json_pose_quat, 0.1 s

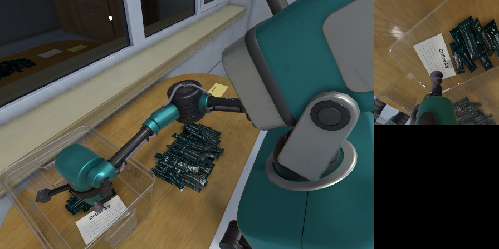R 492 99 62, 3 3 -100, 88 -48 1, 40. Camera 172 216 591, 35 -66 -67, -87 -49 2
{"arm": {"position": [0.492, 0.099, 0.062], "rotation": [0.005, -0.859, -0.512, -0.023], "gripper": 0.040}}

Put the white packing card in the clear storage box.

{"arm": {"position": [0.488, 0.096, 0.114], "rotation": [0.011, -0.856, -0.510, -0.081]}}
